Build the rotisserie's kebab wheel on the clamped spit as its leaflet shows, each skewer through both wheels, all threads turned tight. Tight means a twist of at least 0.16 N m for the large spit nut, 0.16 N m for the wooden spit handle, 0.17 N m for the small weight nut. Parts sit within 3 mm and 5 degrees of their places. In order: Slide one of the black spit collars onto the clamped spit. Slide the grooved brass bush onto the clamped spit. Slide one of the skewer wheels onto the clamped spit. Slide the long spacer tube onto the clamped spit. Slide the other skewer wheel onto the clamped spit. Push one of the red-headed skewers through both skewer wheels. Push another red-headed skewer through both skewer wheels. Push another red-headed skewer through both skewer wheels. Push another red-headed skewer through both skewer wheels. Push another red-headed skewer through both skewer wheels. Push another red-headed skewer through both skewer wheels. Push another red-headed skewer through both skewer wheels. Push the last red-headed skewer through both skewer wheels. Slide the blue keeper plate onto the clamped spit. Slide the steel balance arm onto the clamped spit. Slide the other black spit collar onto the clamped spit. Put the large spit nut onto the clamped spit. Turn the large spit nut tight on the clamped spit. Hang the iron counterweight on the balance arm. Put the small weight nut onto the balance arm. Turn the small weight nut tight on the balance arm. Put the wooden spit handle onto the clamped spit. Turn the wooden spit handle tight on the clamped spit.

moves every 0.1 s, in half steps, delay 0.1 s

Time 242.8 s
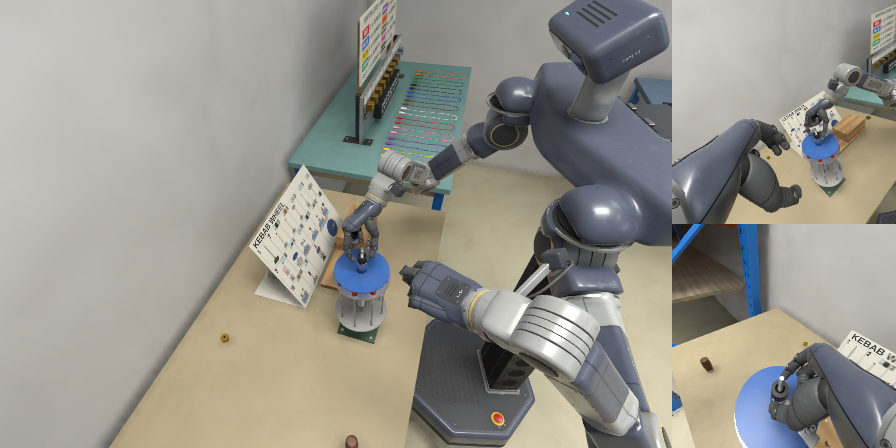C545 R509676397511587451402502482025t515520624i515576625m507544565r490542558l478541552e564680479 L534629336503591542575525439050t514486624i524421626m506420625r490460566l479461560e597650282

Rm500500506r500499504l500499504
Rm500500506r500500504l500500502
Rt500499500r500500502l500500502
R503498502r500500502
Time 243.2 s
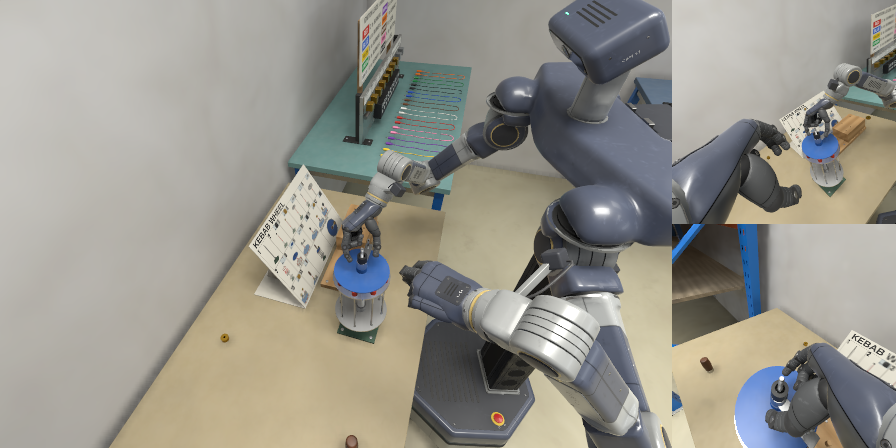C545 R509676397511587451402502482034t515513624i515581625m507544573r490541563l478540557e564680479 L534629336503591542575525439050t514486624i524421626m506420625r490460566l479461560e597650282

Rr500500502
R502492504r500500502l501500501
R500476516r500499501l501500501
R499462533r500499501
R503458561504500501500l500500501
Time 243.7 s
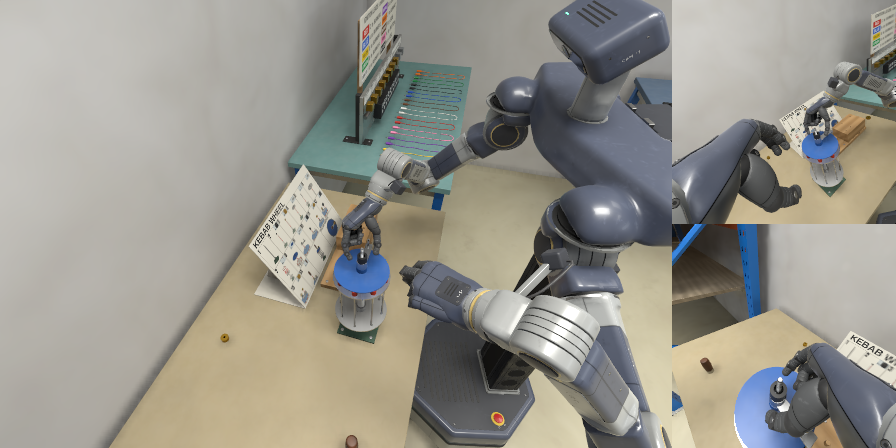C545 R509674398511587451402502482035t515513624i515581625m507544574r490541566l479539559e563679479 L534629336503591542575525439050t514486624i524421626m506420625r490460566l479461560e597650282

R510466587507500501500
R517496603509500502500
R525530610512498502500e570528541
R526550608512498502500e587536529
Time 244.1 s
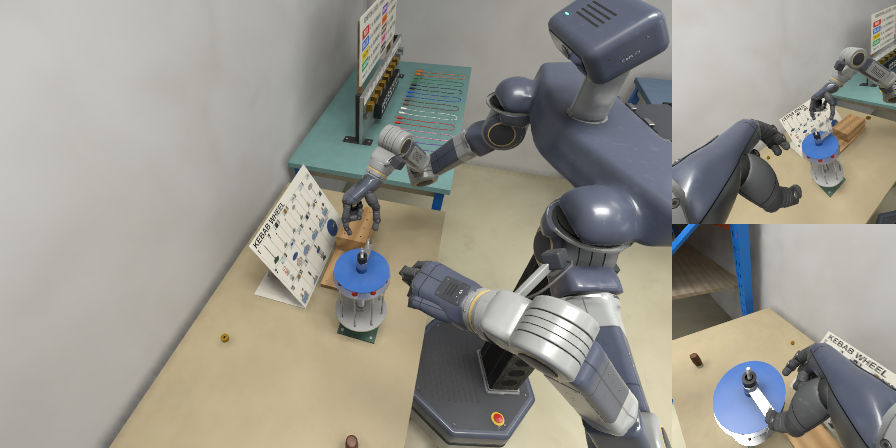C545 R511668415510589455402502482035t515513624i515581625m507544574r490540566l479539559e567678486 L534629336503591542575525439050t514486624i524421626m506420625r490460566l479461560e597650282

R523560603513500503500e595540509
R523566600513500503500e596540492
R522570597513500503500
R521570596512498502500
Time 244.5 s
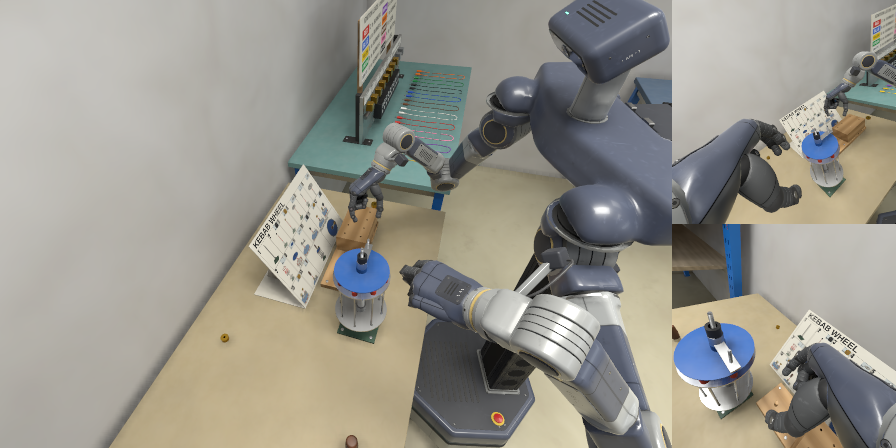C545 R516681439508593464402501482035t515513624i515581625m507544574r490540566l479539560e588687489 L534629336503591542575525439050t514486624i524421626m506420625r490460566l479461560e597650282

R521568596512498502500
R520562587512500502500
R517554572512500502500
R512538553509500502500
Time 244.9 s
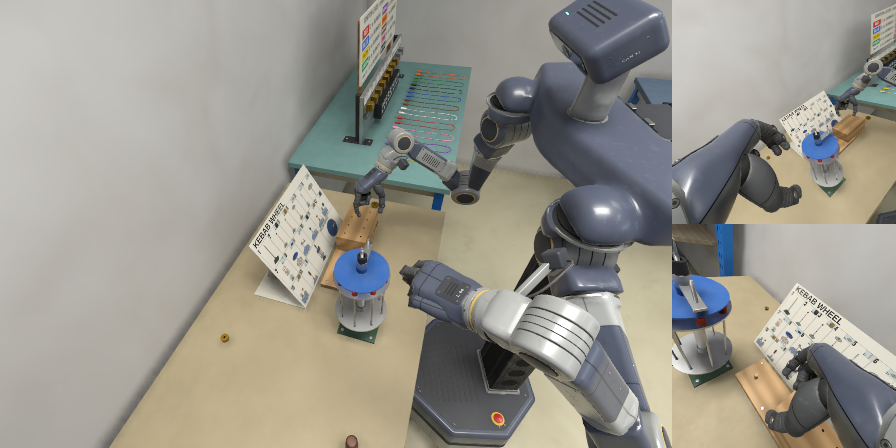C545 R520698461506596472402501482035t515513624i515581625m507544574r490540566l479539560e605694477 L534629336503591542575525439050t514486624i524421626m506420625r490460566l479461560e596650282

R508524535
R506512518503500500500
hold
hold
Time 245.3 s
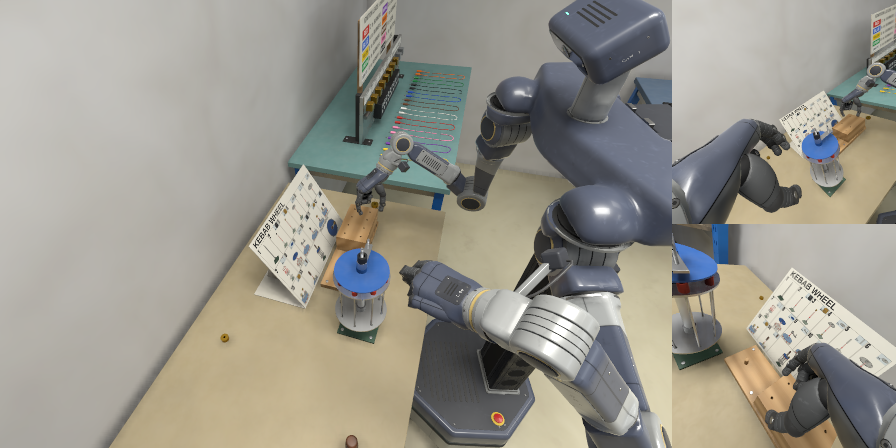C545 R522703468506597475402501482035t515513624i515581625m507544574r490540566l479539560e607695474 L534629336503591542575525439050t514486624i524421626m506420625r490460566l479461560e596650282

hold
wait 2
Rt500497501i500504501m499500505
Rt500490501i503512502m499505523
Rt500482500i505518500m498528543
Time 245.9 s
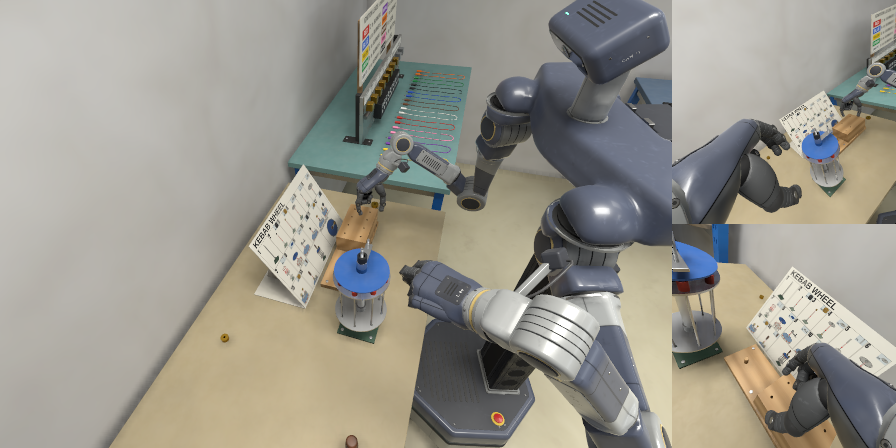C545 R522703468506597475402502482041t515509625i516586626m507544582r490540566l479539560e607695474 L534629336503591542575525439050t514486624i524421626m506420625r490460566l479461560e596650282

Rt500480498i506516499m498551543
Rt500485498i506513498m500549526
Rm503536507
Rm502518500
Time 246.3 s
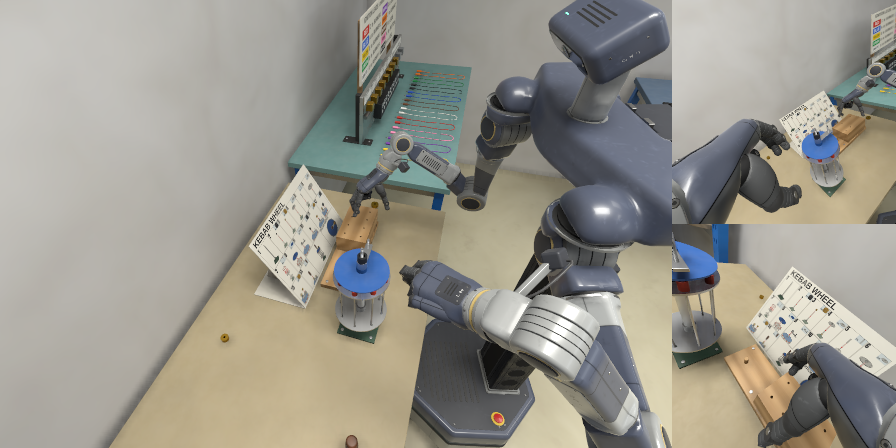C545 R522703468506597475402502482095t515489623i523604625m504594626r490540566l479539560e607695474 L534629336503591542575525439050t514486624i524421626m506420625r490460566l479461560e596650282

hold
hold
hold
R505500522502500501500t500511501i500494500m500493500
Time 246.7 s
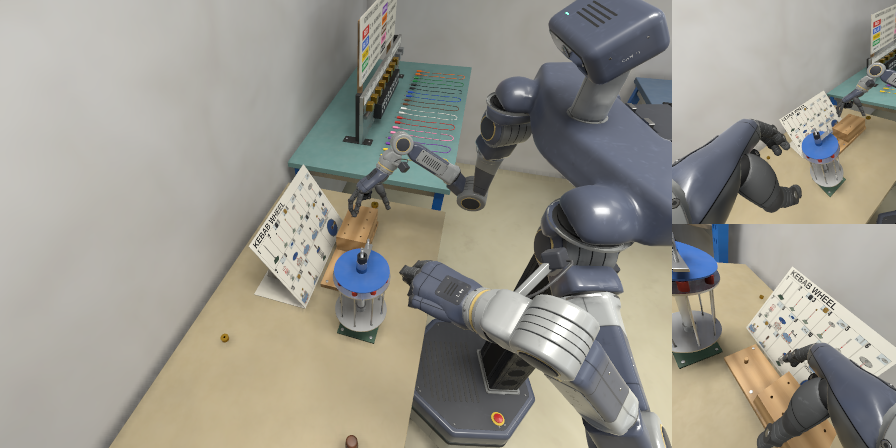C545 R522703468506597475402502482096t515488623i524604625m506606625r490540566l479539560e607695474 L534629336503591542575525439050t514486624i524421626m506420625r490460566l479461560e596650282

R511502544504500501500t500517501i500488500m500487500
R516510567506500502500t500515501i500488500m500487500e509496515
R519520582509498502500t500513500i500489500m500488500
R520532593510498503500t500507500i500489500m500488500
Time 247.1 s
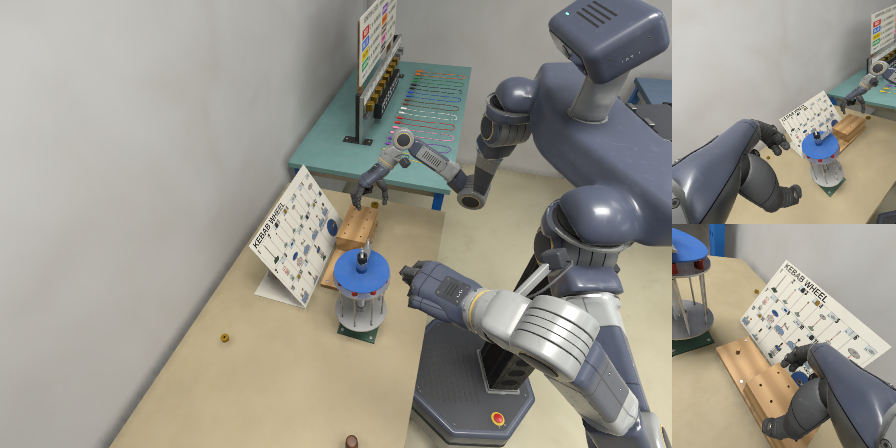C545 R524704479505598479402501482074t515504624i524592625m506593625r490540566l479539560e608695476 L534629336503591542575525439050t514486624i524421626m506420625r490460566l479461560e597650282

R522544597510500503500t500506500i500495500m500490500
R522554594510500503500t500504500i500495500m500495500
R520558593512500502500i500499500m501500500
R519562592512500502500t500507500i500496500m500499500r500500498l500500499
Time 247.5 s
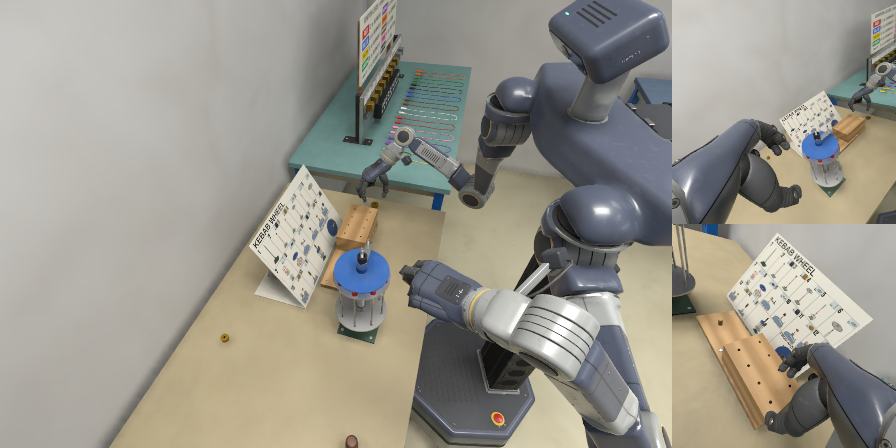C545 R528715500503599486402500481056t515511624i524583625m506583625r490540566l479539560e610694476 L534629336503591542575525439050t514486624i524421626m506420625r490460566l479461560e596650282

R519564589512500504500t500501500i500499500r500500499l500499500e512494517
R520562587512500504500t500506500i500496500m500495500r500500499l500500499
R521560583510500503500t500497500i500501500m500499500r500500501l500500501
R518554573509500502500i500501500
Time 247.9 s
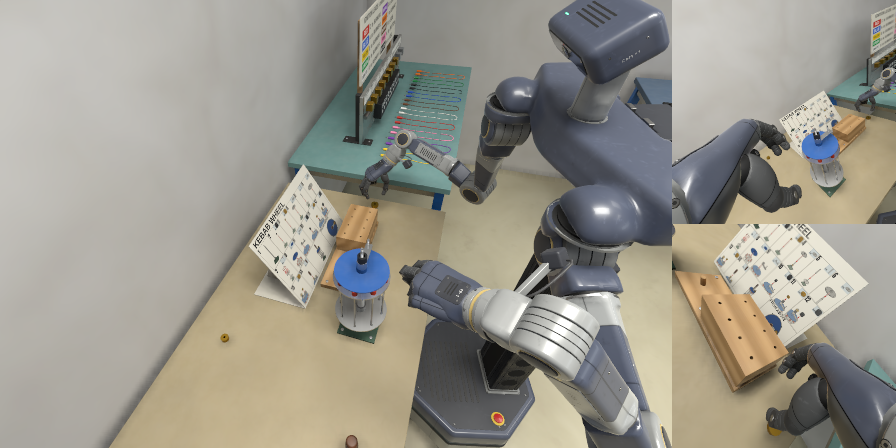C545 R532731522501600495402500481049t515516624i524580625m506580625r490540565l478539559e612693482 L534629336503591542575525439050t514486624i524421626m506420625r490460566l479461560e596650282

R515544561509500502500
R509532543506500502500
R506520528504500501500
R504510514
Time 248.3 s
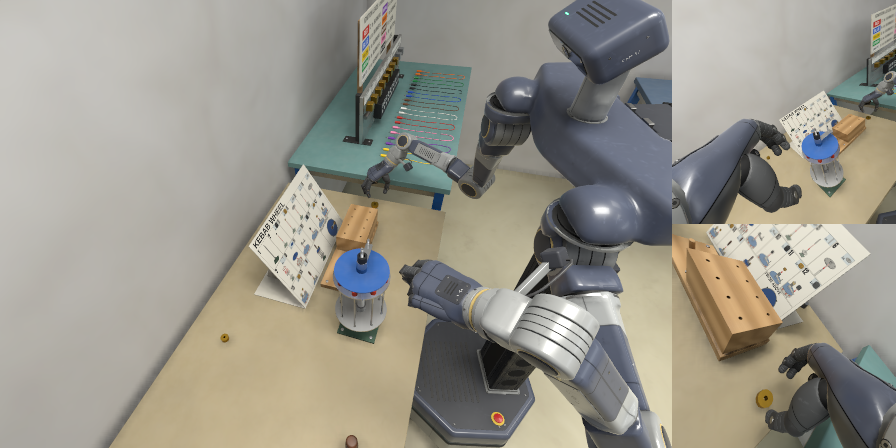C545 R534738532500600499402500481054t515513624i524581625m506581625r490540566l478539560e612691485 L534629336503591542575525439050t514486624i524421626m506420625r490460566l479461560e596650282

hold
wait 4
R501498498
hold
R500500500
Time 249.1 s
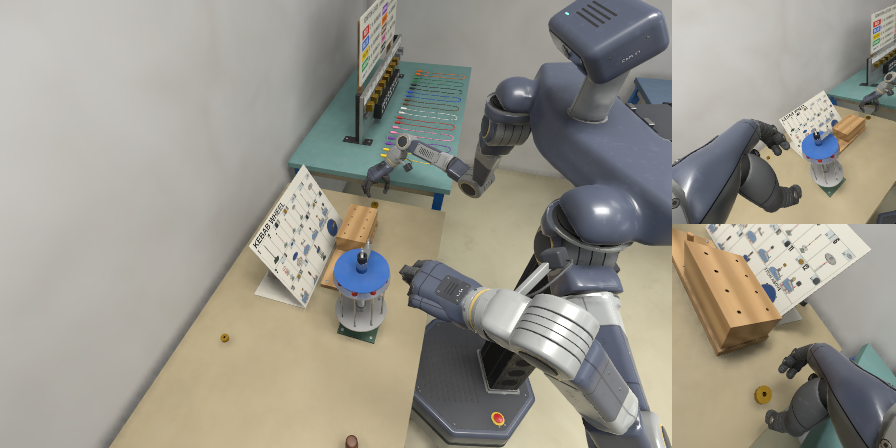C545 R535739533500600500402500481054t515512624i524581625m506581625r490540566l478539560e612691486 L534629336503591542575525439050t514486624i524421626m506420625r490460566l479461560e596650282

R500500500
hold
R503502500t500504500i500496500m500496500
R500520500i500498500m500498500l501500499
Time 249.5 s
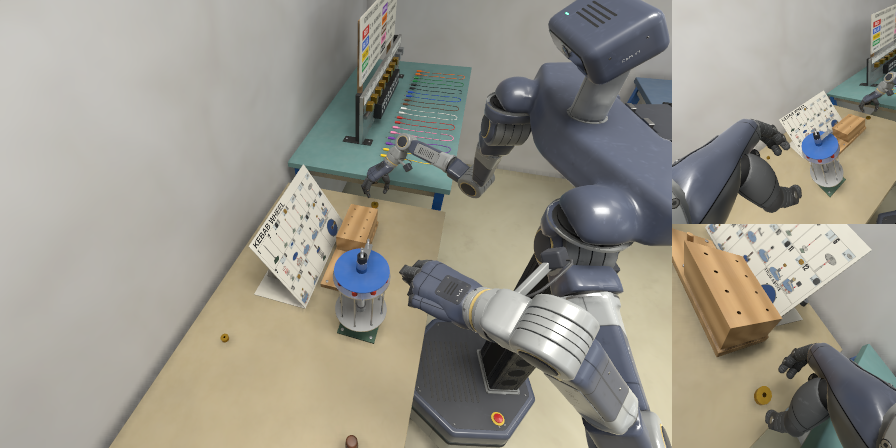C545 R534739533500600500402500481054t515512624i524581625m506581625r490540566l478539560e612691486 L534629336503591542575525439050t514486624i524421626m506420625r490460566l479461560e596650282

R497542498502500501500t500509500i500496500m500497500r500500498l501500498
R495554496t500501500i500499500m500499500r499500500l501500500
R497554498t500505499i500496499m500496499r500500499l500500499
R498544499t500498500i500499500m500499500r500500501l500500501
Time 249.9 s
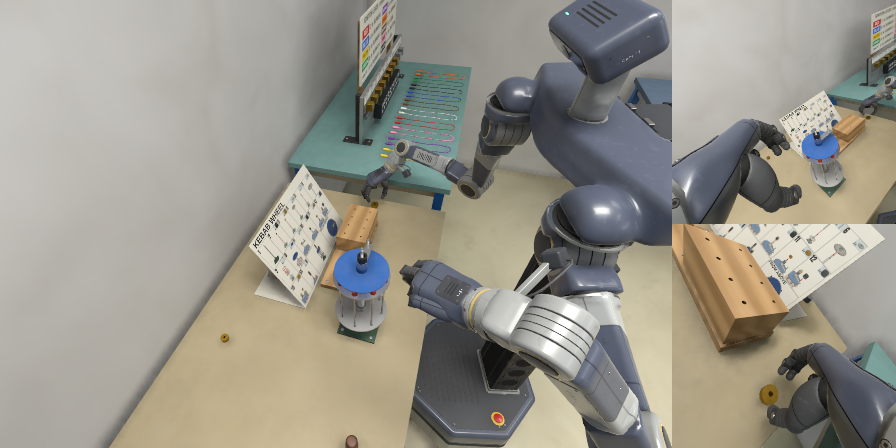C545 R534747532500600500402500481044t515519624i524578625m506578625r490540565l479539559e611691485 L534629336503591542575525439050t514486624i524421626m506420625r490460566l479461560e596650282

R502532501
R502516501
hold
hold
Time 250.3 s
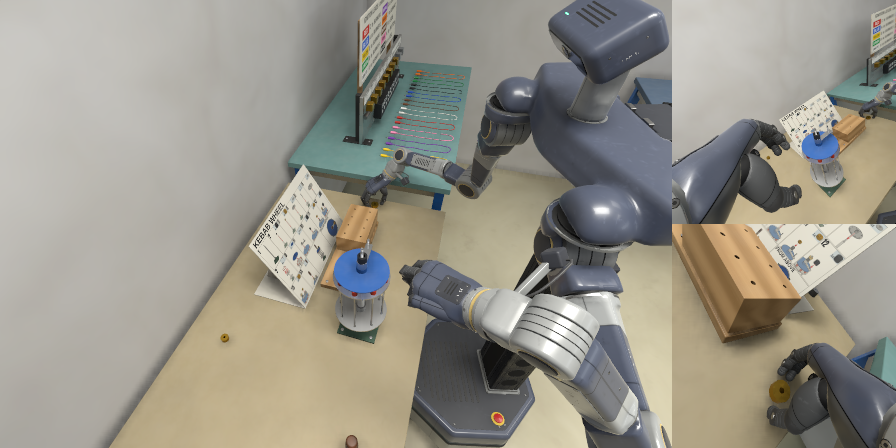C545 R533754532500600500402500481045t515517624i524577625m506577625r490540566l479539560e610691485 L534629336503591542575525439050t514486624i524421626m506420625r490460566l479461560e596650282

Rt500504500i500496500m500496500
Rt500505500i500495500m500495500
Ri500495500
Rt500504500i500495500m500495500
Rt500504500i500495500m500495500
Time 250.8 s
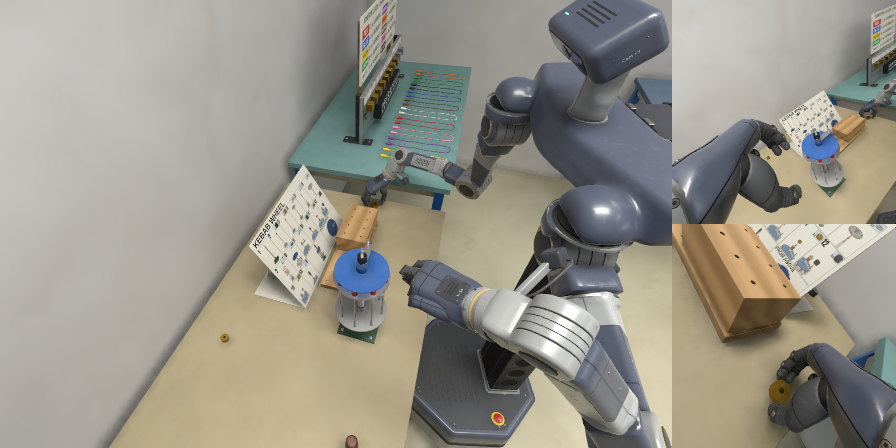C545 R533754532500600500402500481036t515521624i524572625m506572625r490540566l479539560e610691485 L534629336503591542575525439050t514486624i524421626m506420625r490460566l479461560e596650282

Rt500504500i500495500m500495500
Rt500504500i500495500m500495500
Rt500501500i500495500m500495500
Rt500503499i500499499m500499499
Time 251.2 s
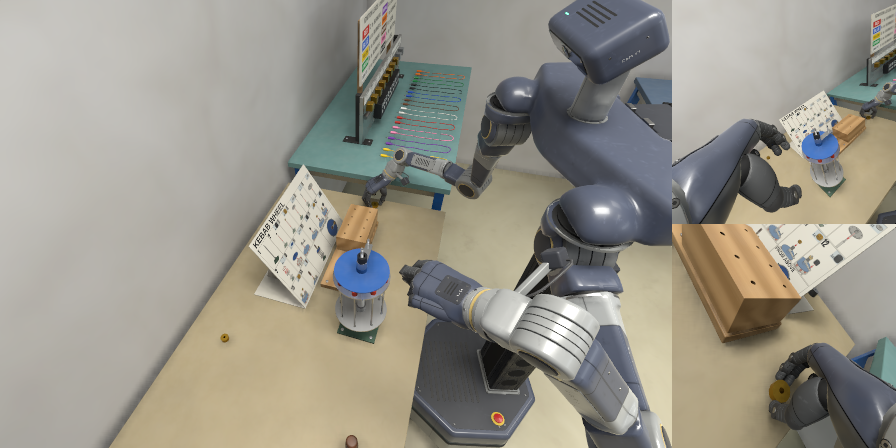C545 R533754532500600500402500481027t515525625i524567626m506567625r490540566l479539560e610691485 L534629336503591542575525439050t514486624i524421626m506420625r490460566l479461560e596650282

Rt500508498i499498499m500499499r500500499l500500499
Rt501513497i499497499m500497498r500500497l500500497
Ri499495499m500495498l501500497
R503496500i499494498m500494498r500500497
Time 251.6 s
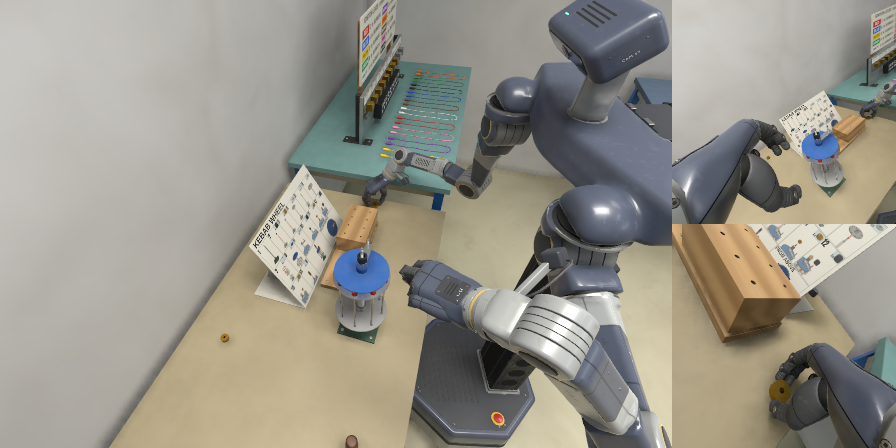C545 R533754532500600500402500481025t515526624i524566625m506567625r490540565l479539558e610691485 L534629336503591542575525439050t514486624i524421626m506420625r490460566l479461560e596650282

R503484500i499493498r500500497l501501498
R500466500l500500498e509498505
R500442500i499494499r500500497l500500498
R501422498r500500497l500500498
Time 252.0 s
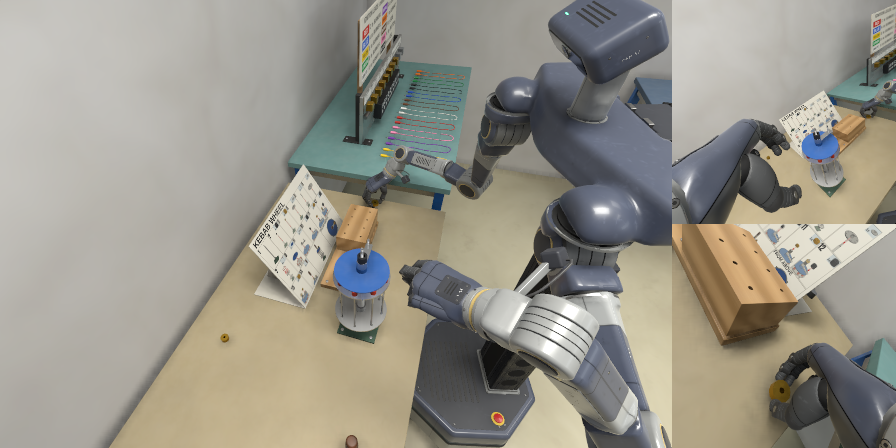C545 R533751532499600500402500481025t515526624i524566625m506566625r490540561l479540555e611691485 L534629336503591542575525439050t514486624i524421626m506420625r490460566l479461560e596650282

R498410486500494500500
R494406469500486500500r500501498l500501498
R488410444498476499500
R484420423498468499500e499492514
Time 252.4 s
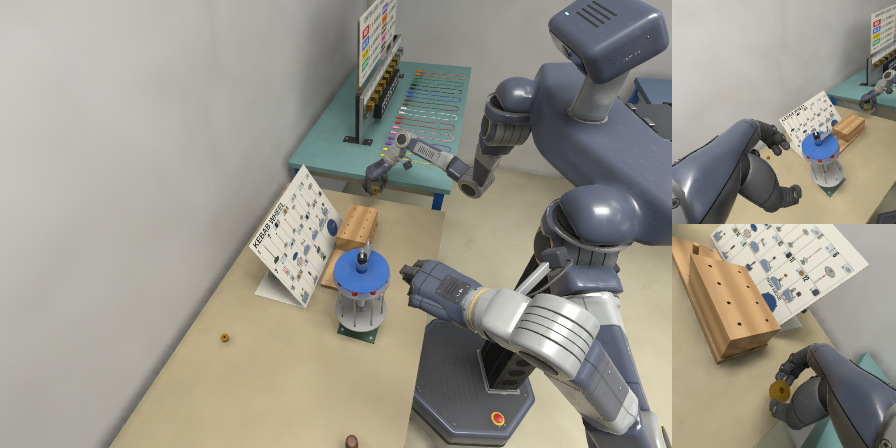C545 R532732529499600501403499476025t515526624i523566625m506566625r490540558l479540553e612691486 L534629336503591542575525439050t514486624i524421626m506420625r490460566l479461560e596650282

R480432410500460500500r500501499l500501499
R479440401500456500500
R476444396498454499500
R476444396498454499500r499501499
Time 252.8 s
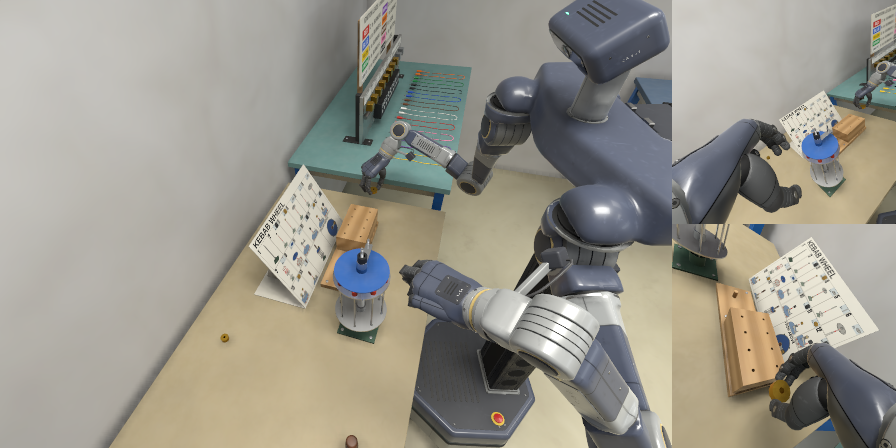C545 R528716510499600501414500450025t515526624i523566625m506566625r490541557l478541552e611690488 L534629336503591542575525439050t514486624i524421626m506420625r490460566l479461560e596650282

R477444394497454500500e467482535
R478446396497454500500e460478537
R478446396500454500500e447474537
R477444394500454500500
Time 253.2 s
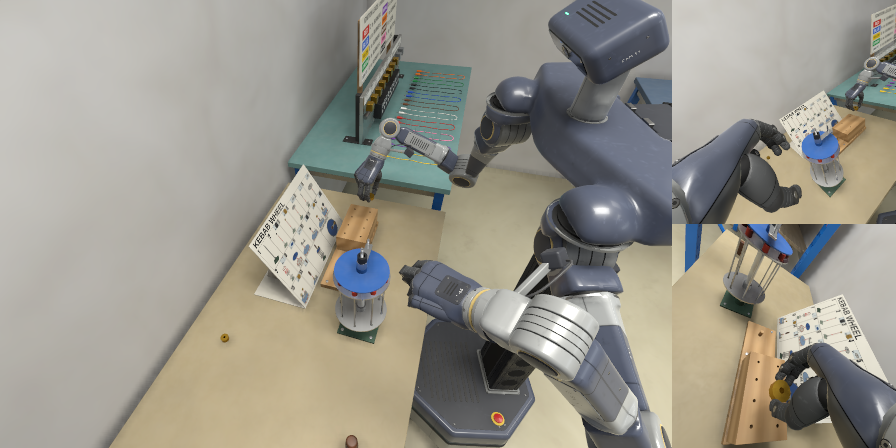C545 R522704487500600501437500423025t515526624i523566625m506566625r490542556l478542551e603686495 L534629336503591542575525439050t514486624i524421626m506420625r490460566l479461560e596650282

R477444394497454500500
R477446397497454500500
R477446397497454500500
R477444397499456502500
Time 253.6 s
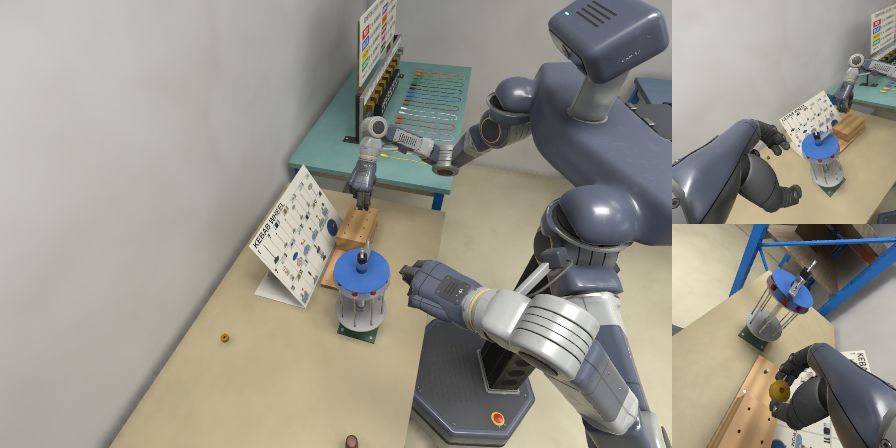C545 R517692464500600501468501405025t515526624i523566625m506566625r490542556l478542551e587679502 L534629336503591542575525439050t514486624i524421626m506420625r490460566l479461560e597650282

R477444397499456502500e397444492
R478444396500454500500e395438478
R478444396500454500500e397438459
R477446397497454500500e402436443
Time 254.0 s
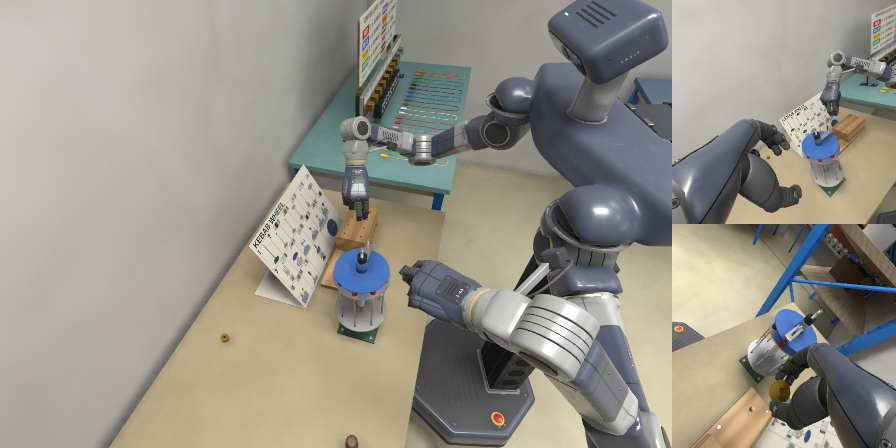C545 R511680440500600501502501400025t515526624i523566625m506566625r490542556l478542551e564667500 L534629336503591542575525439050t514486624i524421626m506420625r490460566l479461560e597650282

R477446397497456500500e410434430
R477446400499458502500e419432422
R483452412499462502500
R486460428499468502500
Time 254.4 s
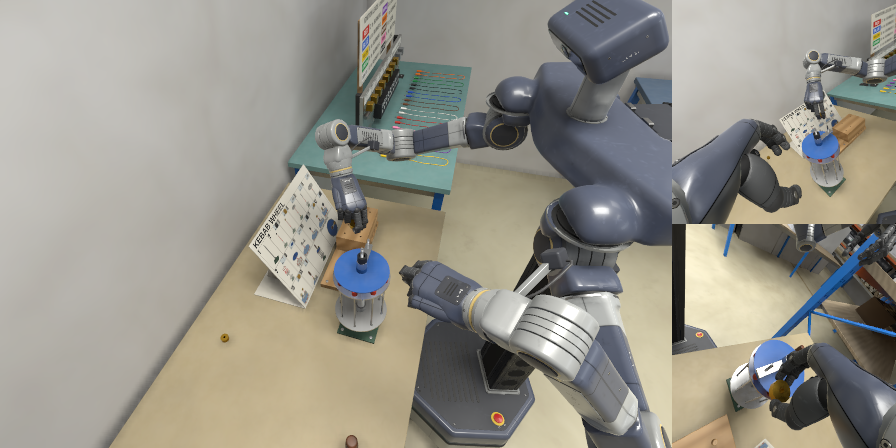C545 R505668417500600500536500407025t515526624i523566625m506566625r490542556l478542551e543652485 L534629336503591542575525439050t514486624i524421626m506420625r490460566l479461560e597650282

R490470448499476502500
R495478465500482500500
R498488483
R501496498499498502500
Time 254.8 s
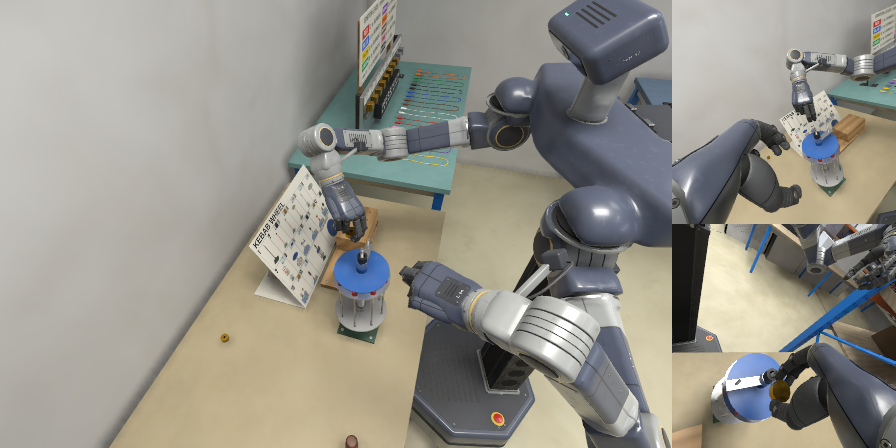C545 R503661404500600500555500416025t515526624i523566625m506566625r490542556l478542551e535642470 L534629336503591542575525439050t514486624i524421626m506420625r490460566l479461560e597650282

hold
hold
hold
hold
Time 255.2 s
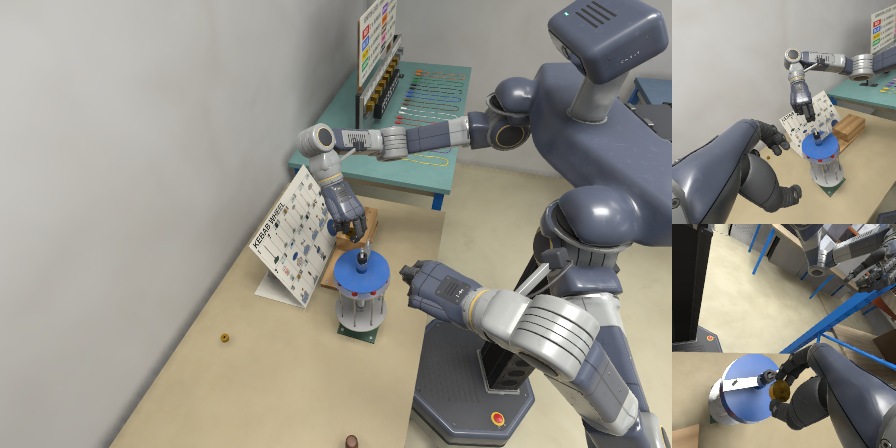C545 R502661404500600500555500416025t515526624i523566625m506566625r490542556l478542551e535642471 L534629336503591542575525439050t514486624i524421626m506420625r490460566l479461560e597650282

hold
hold
hold
R513500493500500497500
R523502480
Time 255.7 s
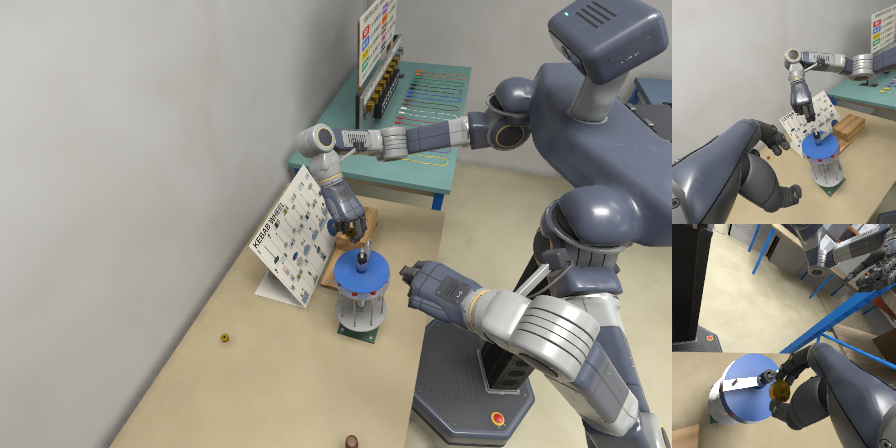C545 R502661404500600500555500416025t515526624i523566625m506566625r490542556l478542551e535642471 L534629336503591542575525439050t514486624i524421626m506420625r490460566l479461560e597650282

R528504471498500496500
R529504470498500496500
R523508480500500497500
R513510490500500497500
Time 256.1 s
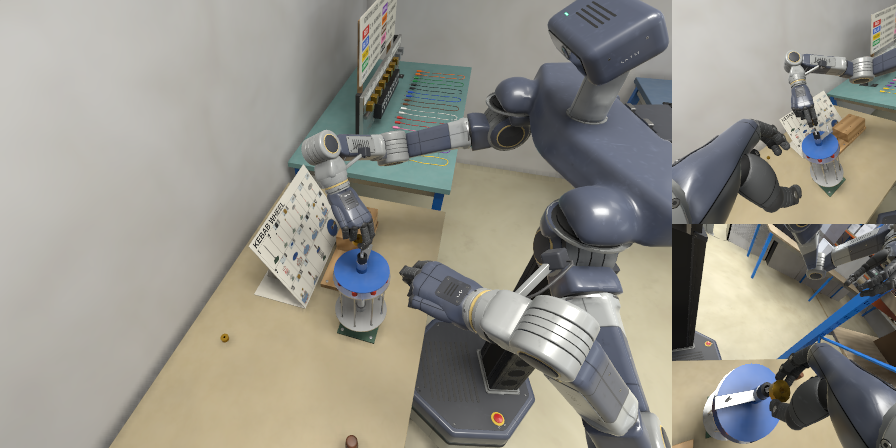C545 R508662398503600499555498416025t515526624i523566625m506566625r490542556l478542551e535644468 L534629336503591542575525439050t514486624i524421626m506420625r490460566l479461560e597650282

R507506498
hold
hold
hold
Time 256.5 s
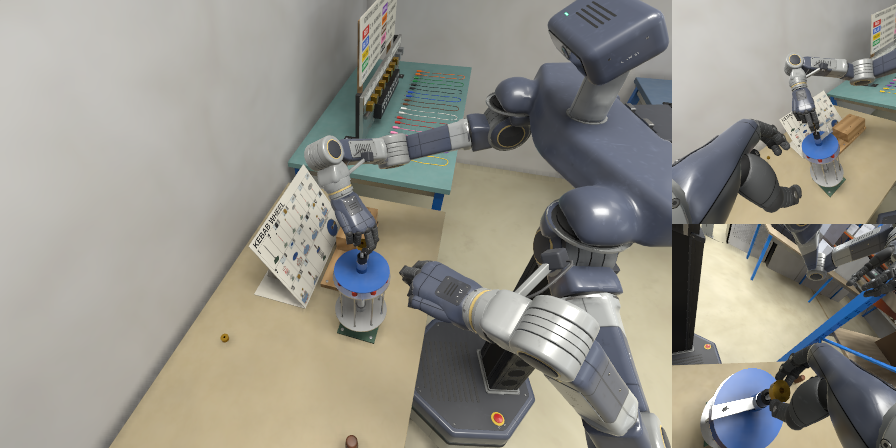C545 R509664396504600499555497416025t515526624i523566625m506566625r490542556l478542551e536646468 L534629336503591542575525439050t514486624i524421626m506420625r490460566l479461560e597650282

R502500501t500511498r500501499
hold
R502502501
R502506501
R502510501
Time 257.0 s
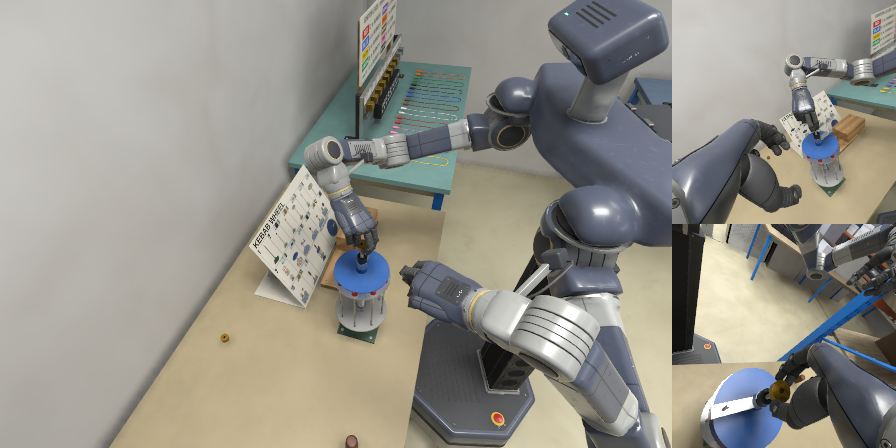C545 R509665396504600499555497416025t515526625i523566625m506566625r490543556l478542551e536646467 L534629336503591542575525439050t514486624i524421626m506420625r490460566l479461560e597650282

R503510502e502500507
R503510502
R502508501
R503510502
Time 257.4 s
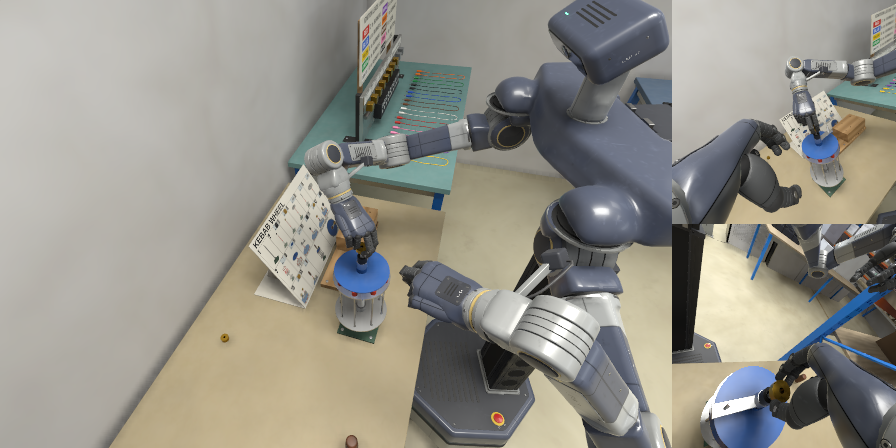C545 R509667396504600499555497416025t515526625i523566625m506566625r490543556l478542551e536646468 L534629336503591542575525439050t514486624i524421626m506420625r490460566l479461560e597650282

R503510502
R503510502
R502510501
R502510501
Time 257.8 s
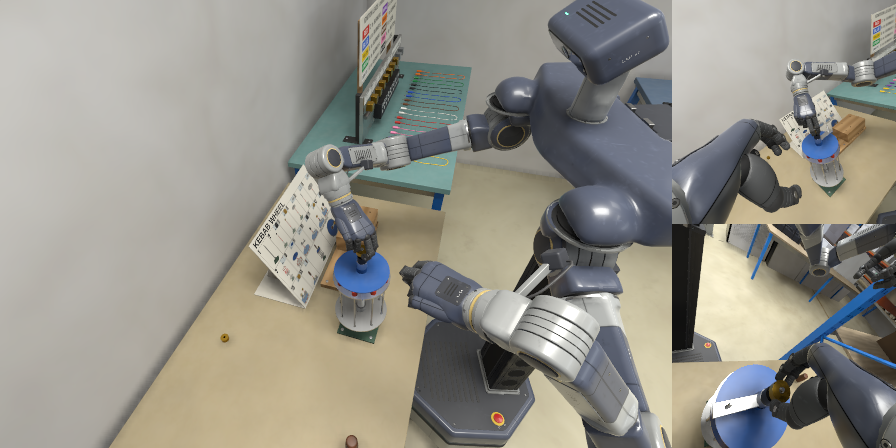C545 R509669396504600499555497416025t515526625i523566625m506566625r490543556l478542551e537648468 L534629336503591542575525439050t514486624i524421626m506420625r490460566l479461560e597650282

R503508502
R502498501
R502498501
hold
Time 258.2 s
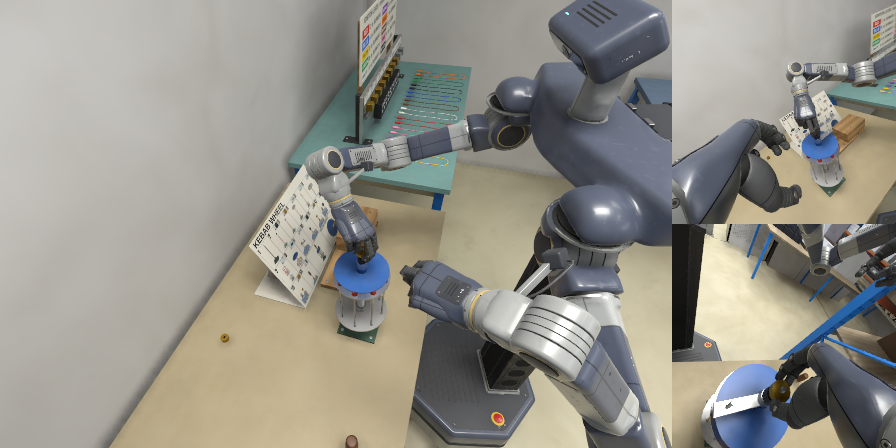C545 R509670396504600499555497416025t515526625i524566626m506566625r490543556l478542551e537648468 L534629336503591542575525439050t514486624i524421626m506420625r490460566l479461560e597650282

hold
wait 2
R502500501499508502500
R503502502502546504500
R503502502504588508500
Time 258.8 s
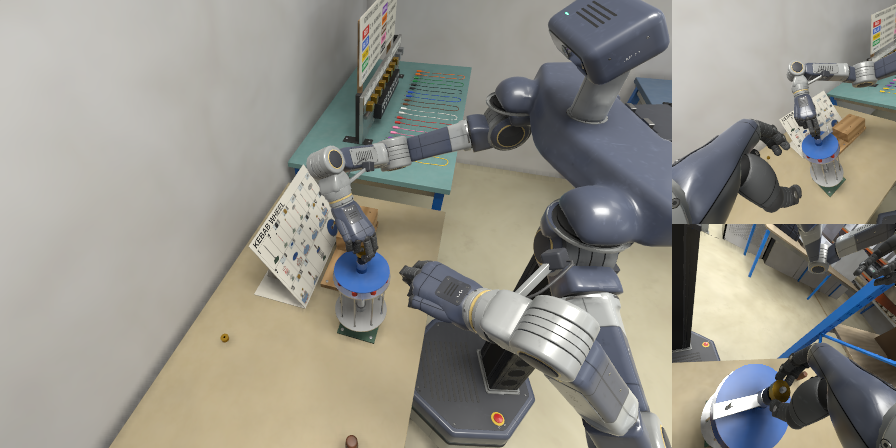C545 R509670396503600499549498413025t515526625i524566626m506566625r490543556l478542551e537649469 L534629336503591542575525439050t514486624i524421626m506420625r490460566l479461560e597650282

R503502502502608507500
R503502502500612503500
R502502504500612500500e522522527
R500502503500604500500
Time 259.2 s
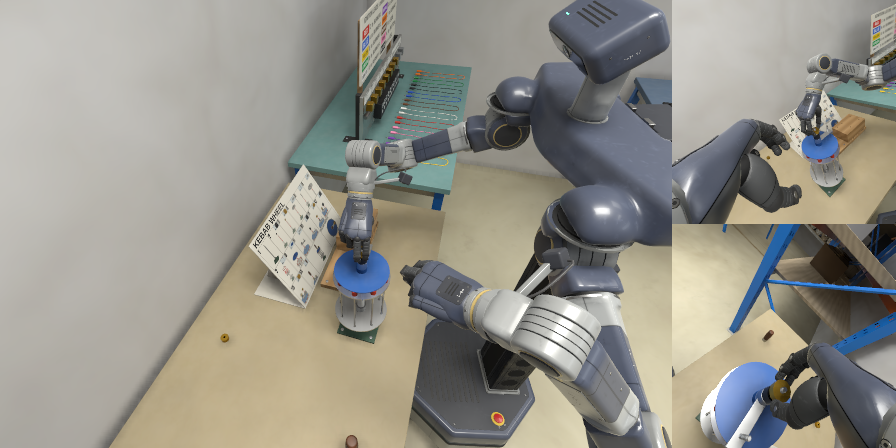C545 R509670396500600500472500404025t514527624i524566625m506567625r490543556l478542551e544658479 L534629336503591542575525439050t514486624i524421626m506420625r490460566l479461560e597650282

R500500503499564502500
R502500504499522502500
R502500504500504500500
hold
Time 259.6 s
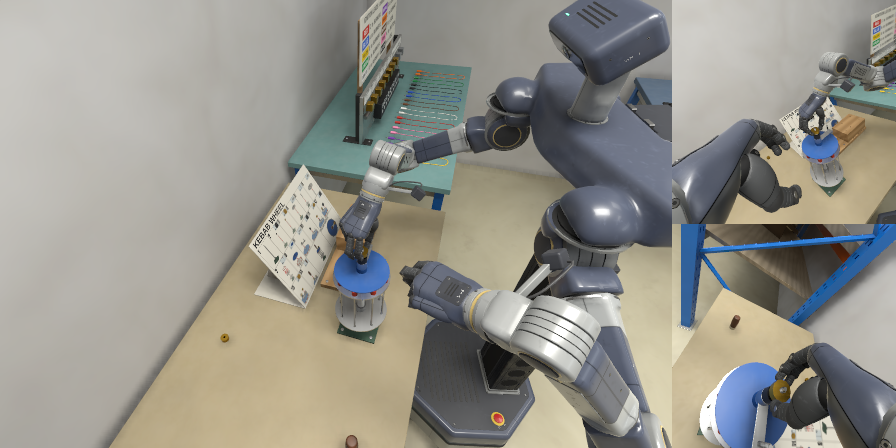C545 R509670396500600499437499422025t514527624i524566625m506567625r490543556l478542551e546660480 L534629336503591542575525439050t514486624i524421626m506420625r490460566l479461560e596650282

Rt502508498i500496499m500496499
R502500504500498500500t501503500i500499500m500499500
R502500504500488500500t500499500i500501500m500501500
R502500504502452501500t499498500i499502500m500502500
R503500502502416501500t499496500i499503500m500503500
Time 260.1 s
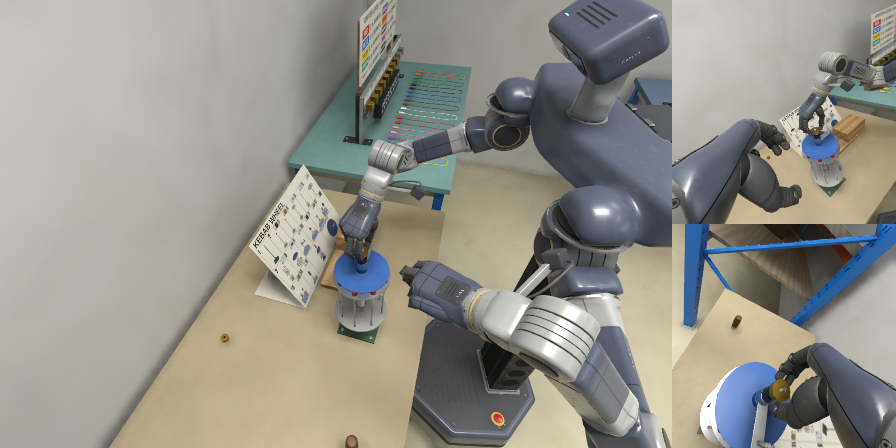C545 R509670396500600500440500420026t515526625i524567626m506568625r490543556l478542551e546660481 L534629336503591542575525439050t514486624i524421626m506420625r490460566l479461560e596650282

R502498501500398500500t500495500i500503500m500504500
R502498501498392499500t500491500i500510500m500509500r500500503l500499502
R503498500498390499500t501493500m500507500r500499504l501498505
R503498500499396502500i500505500r500498507l500499504
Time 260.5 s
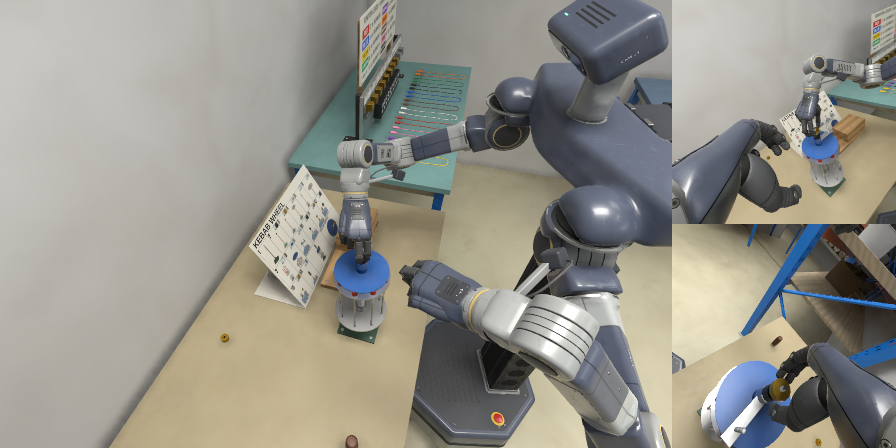C545 R509671396500600501508501400038t514520625i524573626m506573625r490543556l478541552e542655478 L534629336503591542575525439050t514486624i524421626m506420625r490460566l479461560e597650282

R503498500499436502500t500499500r500499504
R502498501500478500500r500501503l500500502
R502498504500496500500r500500502e497490500
Rr500500502
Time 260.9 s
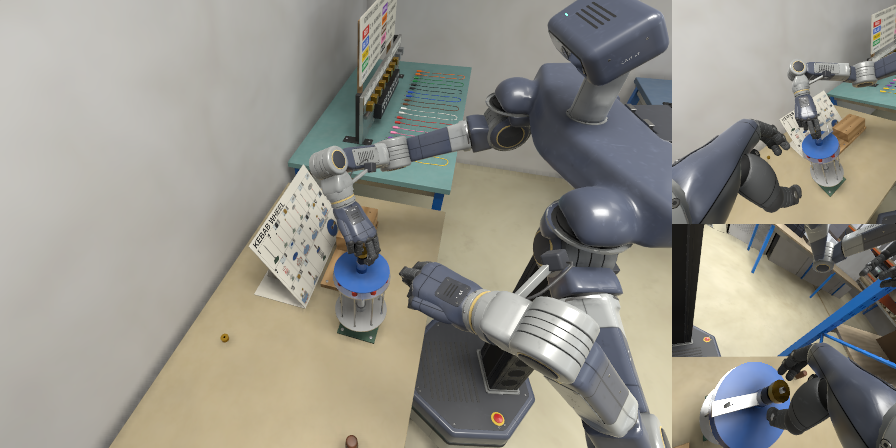C545 R509670396500600500555500416047t515516625i524578626m506577625r490541562l478540556e537649469 L534629336503591542575525439050t514486624i524421626m506420625r490460566l479461560e597650282

Rl500500502
R504500501r500500502
R508500493
R516500487r500499501l501500501
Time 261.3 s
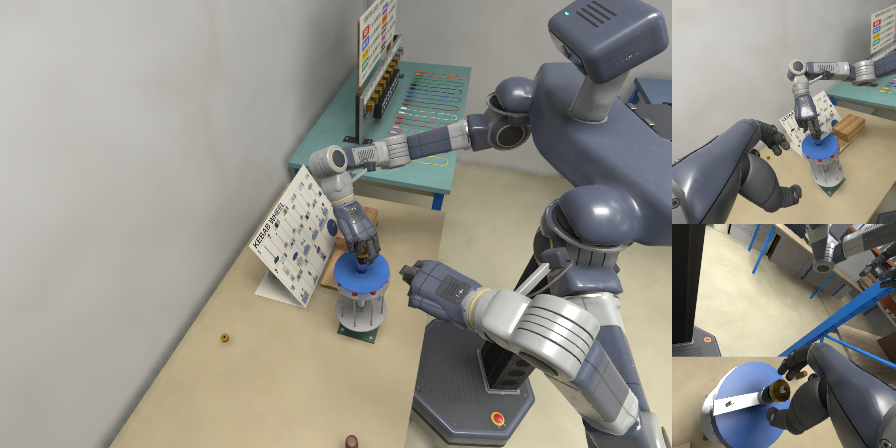C545 R509670396500600500555500416047t515516625i524578626m506577625r490541565l478540558e537648470 L534629336503591542575525439050t514486624i524421626m506420625r490460566l479461560e597650282

R531500487
R544500487l501499501
R544498474t501505500
R534498458t502510499
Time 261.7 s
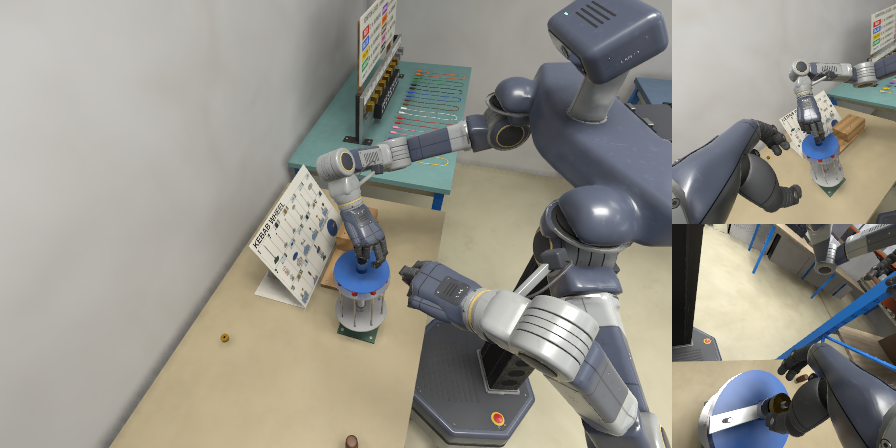C545 R515671393500600500555500416055t515508625i524578626m506577625r490540566l479539560e538651469 L534629336503591542575525439050t514486624i524421626m506420625r490460566l479461560e597650282

R499498453t498512499
R466500463t495511499
R454500497t493504499
R462500531t495499500
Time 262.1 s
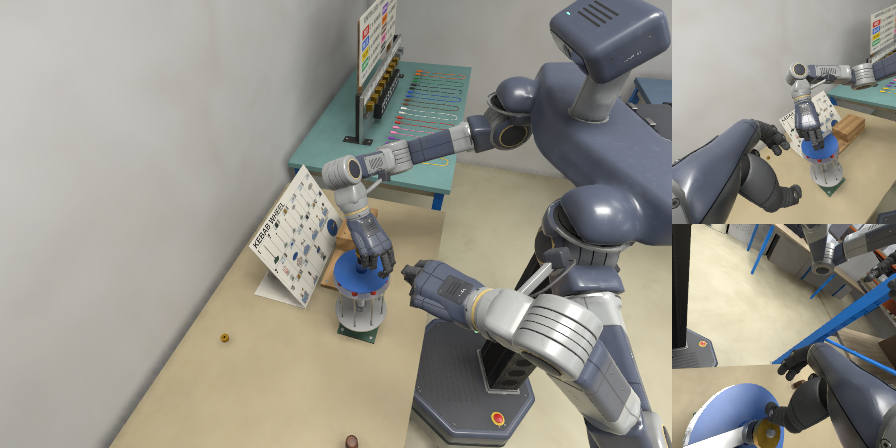C545 R514670384500600500555500416041t516522624i524578626m506577625r490540566l479539560e536648462 L535629335503591542575526439050t514486624i524421626m506420625r490460566l479461560e597650282

R483500553t498495501e504498534
R505500558t501490502
R530500537t505487502
R550500504t510492501
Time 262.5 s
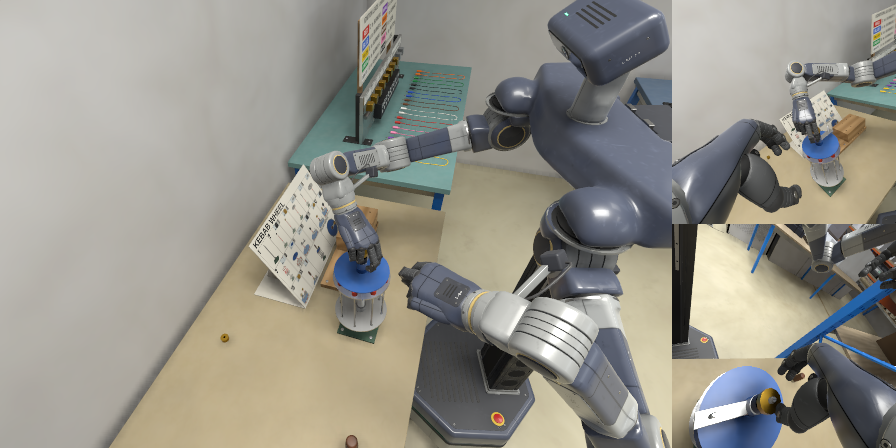C545 R510670392499600500555500416042t506521623i524578626m506577625r490540566l479539560e537648468 L534629336503591542575525439050t514486624i524421626m506420625r490460566l479461560e597650282

R548500475t510499501
R533500455t508505500
R499498453t502509500
R466498465t498508500
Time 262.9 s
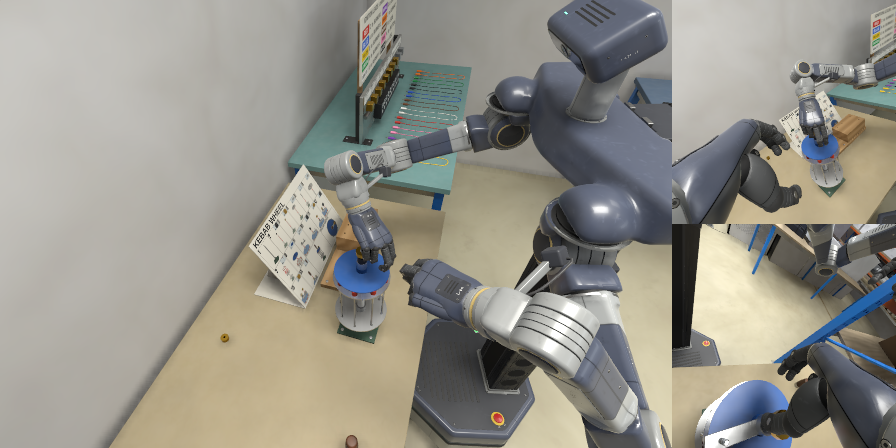C545 R518671389500600500555500416053t520509625i524578626m506577625r490540566l479539560e538651467 L535629336503591542575525439050t514486624i524421626m506420625r490460566l479461560e597650282

R454500497t494506500
R461502533t492499500
R479502555t492493500
R500502561t494484502e508506542
